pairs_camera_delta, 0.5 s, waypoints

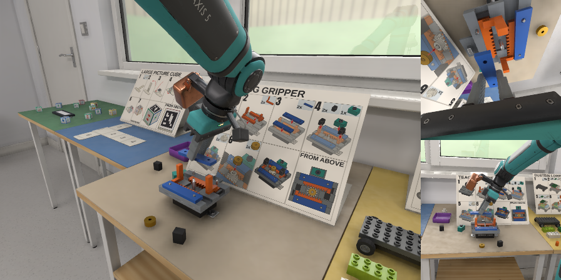R -33 30 580, -36 72 59, -64 27 -72, 23. Camera 351, -1 -94 -35

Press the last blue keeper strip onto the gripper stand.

position x=+20 y=+34 z=+4 rotation rx=-0.2 ry=-0.1 rz=-0.1 grip=-22
